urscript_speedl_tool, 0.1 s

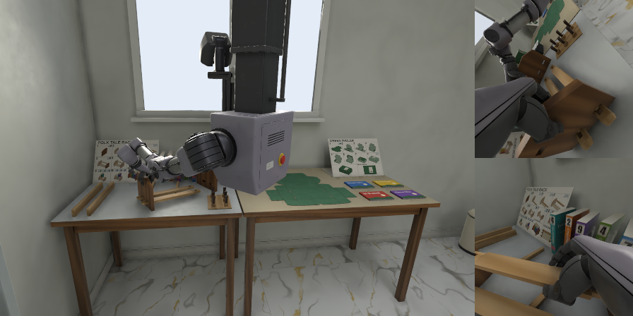R -349 533 1501, -47 82 -34, -60 0 80, 34, tips 14 22 124, 23 71 125, 5 71 125, -12 43 56, -28 40 51. L -485 527 1282, -25 92 30, -85 -6 -53, 12, tips 15 -29 124, 21 -57 125, 5 -55 125, -11 -53 122, -29 -52 109. Base. Camera 1438, 1 28 96, 100 -2 0

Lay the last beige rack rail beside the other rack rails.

speedl(in_tool([0.010, -0.005, 0.001, 0.00, 0.00, 0.00]), a=5) # right
rq_move(203) # right
set_thumb([0.000, 0.000, 0.000]) # right
set_index([0.000, 0.000, 0.000]) # right
set_middle([0.000, 0.000, 0.000]) # right
set_ring([0.000, 0.000, 0.000]) # right
set_little([0.000, 0.000, 0.000]) # right
speedl(in_tool([0.000, 0.000, 0.000, 0.00, 0.00, 0.00]), a=5) # left
rq_move(255) # left
set_thumb([0.000, 0.000, 0.000]) # left
set_index([0.000, 0.000, 0.000]) # left
set_middle([0.000, 0.000, 0.000]) # left
set_ring([0.000, 0.000, 0.000]) # left
set_little([0.000, 0.000, 0.000]) # left
set_base([0.000, 0.000, 0.00])
